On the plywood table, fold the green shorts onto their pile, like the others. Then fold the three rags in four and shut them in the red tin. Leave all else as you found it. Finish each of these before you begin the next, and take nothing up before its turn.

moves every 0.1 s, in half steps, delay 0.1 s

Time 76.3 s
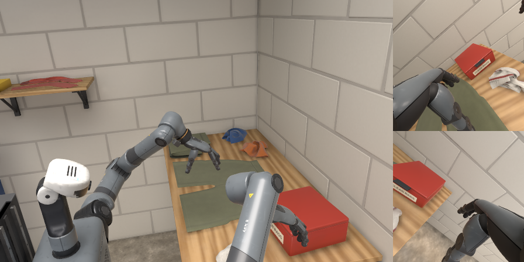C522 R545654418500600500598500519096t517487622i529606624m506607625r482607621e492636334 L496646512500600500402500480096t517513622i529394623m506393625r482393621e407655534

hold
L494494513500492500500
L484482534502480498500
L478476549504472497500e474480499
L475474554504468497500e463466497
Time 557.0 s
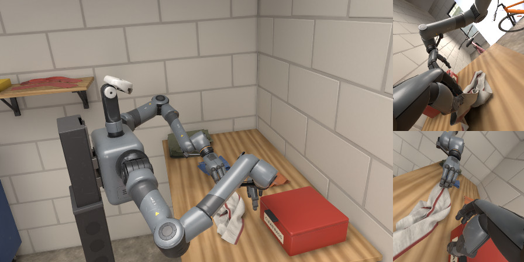C522 R542677499500600508505492600056t517511623i527583624m506583624r484583621e471656428 L511684543525594478463530588000t517455621i524443624m506443625r487449621e442622646

R492508545500508500500 L458530504504498497500
R492506547500508500500 L459530508
R492506545500508500500 L461528507504500499500
R494506533502506500500 L470520504
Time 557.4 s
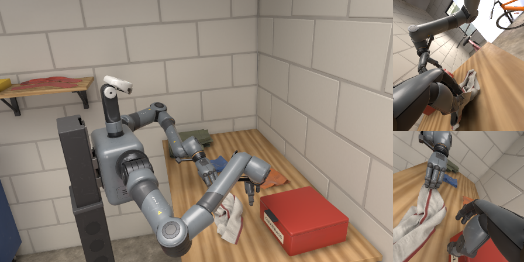C522 R541678509500600508511492599056t517511623i527583624m506583624r484583621e473656429 L502691545527595481462528588000t517455621i524443624m506443625r487449621e437632651

L486510500
R498500502
hold
hold
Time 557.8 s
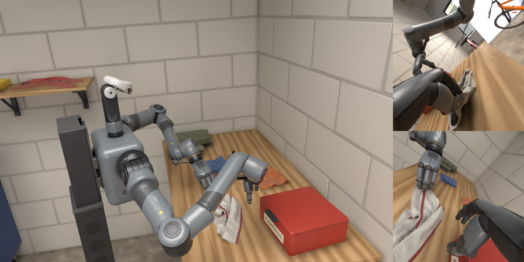C522 R540679511501600509512491599056t517511623i527583624m506583624r484583621e473657429 L500692545526595482462528589000t517455621i524443624m506443625r487449621e436634651

hold
R492514529498490500500t500503500i500496500m500497500r500497500 L498500500
R484528561496482499500t500505500i500498500m500499500r500496500 L496502503
R480534577494478499500t501515499i499493500m500497500 L497504504
R480534577496478501500t500501500i500499500m500500501 L495504505
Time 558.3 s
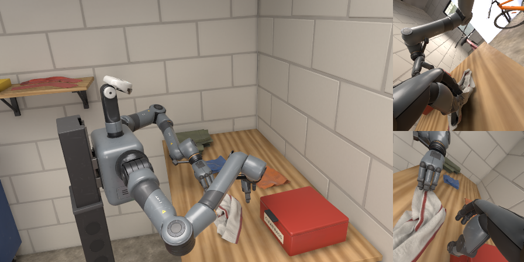C522 R538683519501600507503493600050t517514623i527580624m506582624r484580621e479657433 L500693545526595482462527589000t517455621i524443624m506443625r487449621e436634652

R480534575496478501500t500508499i500494500m500496500 L494502503
R479536571496480501500t499494500i500502500m500498500 L494502503
R480546565498480498500t500495501 L492506503
R481556557498480498500t500494501i500503500 L490508503
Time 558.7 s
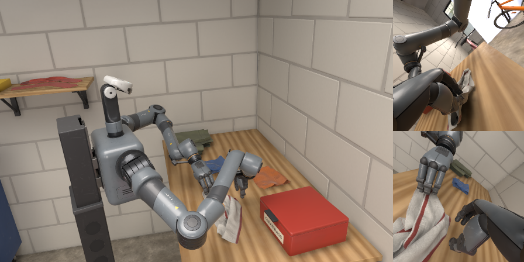C522 R534691535499600503487497599043t517519623i526577624m506579624r484579621e487662443 L498693546526595482463528589000t517455621i524443624m506443625r487449621e435635652

R483562553498482500500 L490508503
R486560548500484500500 L490508503
R492550529500490500500
R495538511
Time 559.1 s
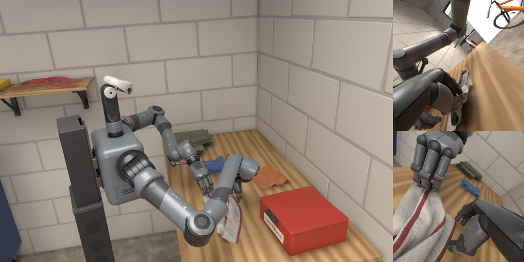C522 R531704545499600501474498597048t517515624i526579624m506579624r484579621e491668450 L496695547526595482462528589000t517455621i524443624m506443625r487449621e433637653

R498522500
hold
hold
hold
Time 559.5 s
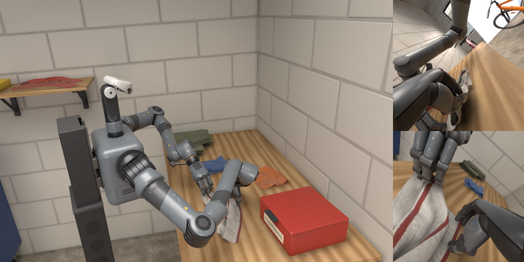C522 R530708546499600501474498597048t517515624i526579624m506579624r484579621e490669450 L496695546526595482463528589000t517455621i524443624m506443625r487449621e433636653

hold
R493502509
R488508518
R492512515
R497516506
